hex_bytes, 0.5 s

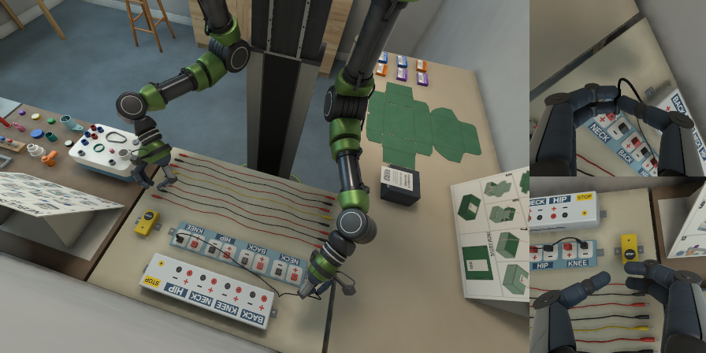R -296 668 355, -15 82 -56, -96 1 27, 17, tips 0 -18 129, 12 16 131, -12 17 131. L 177 724 80, -6 93 -37, -83 -25 -50, 0, tips 0 8 126, 12 -8 130, -12 -9 131. Base. Camera 810, 5 85 52, 100 -6 0

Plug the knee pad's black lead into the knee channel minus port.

800800800800800800DD880080080080080080080080080074E9937455BFA2AAB2FFF800800800800800800800800800800800800
